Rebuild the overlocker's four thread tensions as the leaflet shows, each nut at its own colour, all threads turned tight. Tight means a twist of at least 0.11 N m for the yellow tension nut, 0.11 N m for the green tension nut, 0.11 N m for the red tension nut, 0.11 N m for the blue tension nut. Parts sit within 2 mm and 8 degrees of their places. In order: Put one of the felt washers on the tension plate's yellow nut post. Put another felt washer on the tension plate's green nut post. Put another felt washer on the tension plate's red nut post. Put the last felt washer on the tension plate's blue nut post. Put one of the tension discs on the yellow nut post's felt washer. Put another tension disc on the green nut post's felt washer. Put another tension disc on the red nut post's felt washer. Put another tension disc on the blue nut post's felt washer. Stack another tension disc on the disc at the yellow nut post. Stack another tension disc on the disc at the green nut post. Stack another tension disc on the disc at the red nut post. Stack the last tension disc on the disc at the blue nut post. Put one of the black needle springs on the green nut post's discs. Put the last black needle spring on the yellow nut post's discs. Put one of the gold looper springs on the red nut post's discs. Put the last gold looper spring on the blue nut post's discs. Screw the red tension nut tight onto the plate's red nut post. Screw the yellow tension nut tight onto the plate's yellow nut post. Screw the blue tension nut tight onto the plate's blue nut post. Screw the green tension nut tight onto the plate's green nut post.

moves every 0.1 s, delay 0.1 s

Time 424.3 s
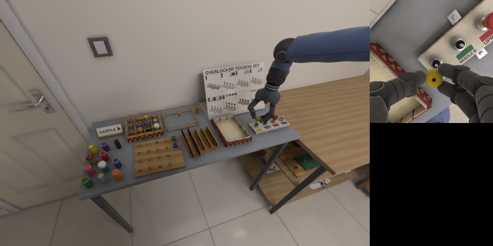C543 R601641410499600499588501453017t500481676i515519677m485520678e652514322 E504543

R501502500
hold
hold
hold
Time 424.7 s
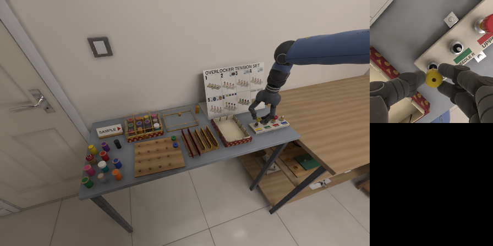C543 R601642410500600500588500453017t500481676i515519677m485520678e653514322 E504543

R499500500
R499501500e501509503
R499502500e503515503
R500503499e504516502
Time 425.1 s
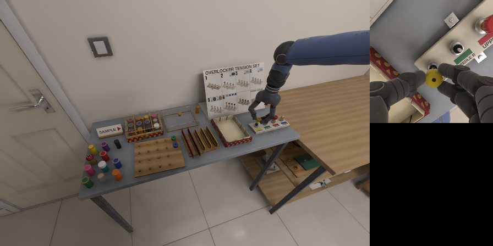C543 R601643410500600500588500453017t500481676i515519677m485520678e653517322 E504543

R499503499e502512502
R499502499e501509502
R498503499e499506503
R499504499
